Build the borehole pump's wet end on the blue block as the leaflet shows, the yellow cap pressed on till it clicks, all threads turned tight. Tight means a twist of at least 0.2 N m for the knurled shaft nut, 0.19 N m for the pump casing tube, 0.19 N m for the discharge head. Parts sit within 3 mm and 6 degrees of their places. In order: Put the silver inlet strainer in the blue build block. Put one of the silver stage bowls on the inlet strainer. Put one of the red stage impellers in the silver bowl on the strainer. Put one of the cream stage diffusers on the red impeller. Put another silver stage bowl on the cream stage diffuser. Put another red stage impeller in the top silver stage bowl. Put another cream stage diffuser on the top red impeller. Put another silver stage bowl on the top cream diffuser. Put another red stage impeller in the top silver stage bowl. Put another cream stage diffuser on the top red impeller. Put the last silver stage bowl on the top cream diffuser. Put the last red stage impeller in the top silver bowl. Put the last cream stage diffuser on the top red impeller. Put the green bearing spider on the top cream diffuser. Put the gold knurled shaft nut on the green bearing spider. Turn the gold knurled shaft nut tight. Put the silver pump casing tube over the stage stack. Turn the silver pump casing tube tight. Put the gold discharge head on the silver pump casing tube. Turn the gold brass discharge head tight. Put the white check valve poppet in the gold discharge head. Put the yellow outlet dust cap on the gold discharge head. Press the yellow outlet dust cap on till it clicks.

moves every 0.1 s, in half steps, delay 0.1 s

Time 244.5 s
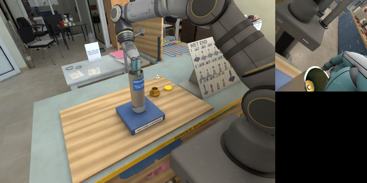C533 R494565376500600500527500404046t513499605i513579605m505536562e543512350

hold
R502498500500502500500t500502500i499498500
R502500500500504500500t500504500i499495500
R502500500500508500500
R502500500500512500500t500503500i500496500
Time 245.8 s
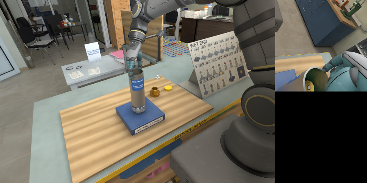C533 R494565376501600500444501417036t511505605i513572605m506536560e554501343

R502498502500650502500t503520498m500500497
R504498502500650502500
R504498500500648500500m500500497
R504498500500646500500
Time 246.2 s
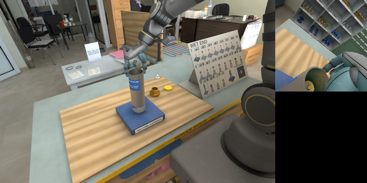C533 R494565376501600500401501486035t512506605i512572605m506536557e562492326

R502500500500632500500
R502498500502614502500m500500498
R500498498502600502500
R500498498502594500500
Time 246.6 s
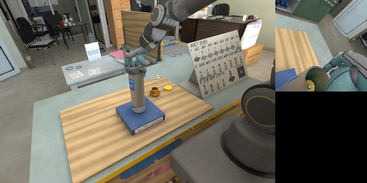C533 R494565376501600499417501556035t512507605i512573605m506537554e567489312

R498500498502594500500
R498500500502594500500t502517499m500501499
R500500500502606498500
R500498502502620498500
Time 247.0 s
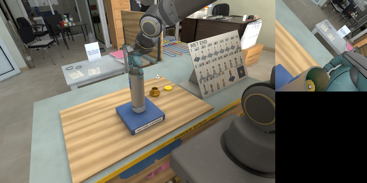C533 R494565376500600498456502590035t512507605i512573605m506537553e566489308

R498498502504634498500
R498496502506642500500
R498498502506648500500t501517498i502478497e427546629
R498498502504650498500
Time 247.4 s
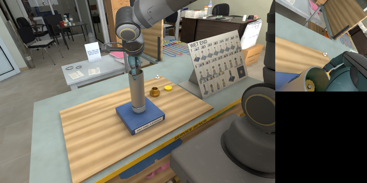C533 R494565376499600499527502596035t512507605i512573605m506537553e560491321

R500498502502650498500
R500498502500648496500
R500498500500620496500t504519498i503480498
R500498500500576496500
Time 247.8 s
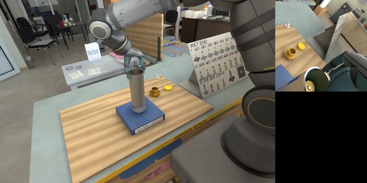C533 R494565376499600500589501546036t510506605i512572605m506537553e548500338

hold
R500498502
hold
hold
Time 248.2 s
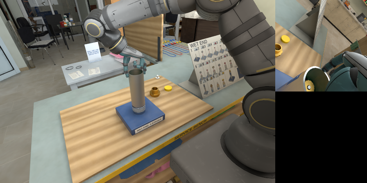C533 R494565376500600500597500524036t511506604i513572605m506537553e542505341

R500498502500496500500t503514499i501486499
R500498502500490500500t501504500i500496500
R500498502500476500500t500499500i500501500
R500498502500458500500t500499500i500501500
R502498502500422500500t500498500i501501500
